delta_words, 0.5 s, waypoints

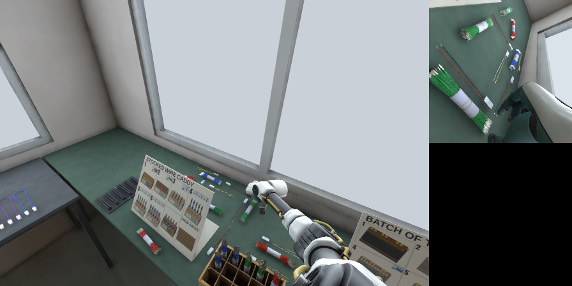R 205 745 659, 23 91 33, -81 0 58, 19, tips 15 23 125, 15 71 126, 7 44 74, -10 41 66, -21 40 60. Base. Head -40 32. Camera 1573, 0 53 85, 100 0 0

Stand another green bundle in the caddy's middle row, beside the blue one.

R right 5 down 32 away 8 tipaway 0 open 1t500500500i500499500m500500500l500500500 B500500500 E501500
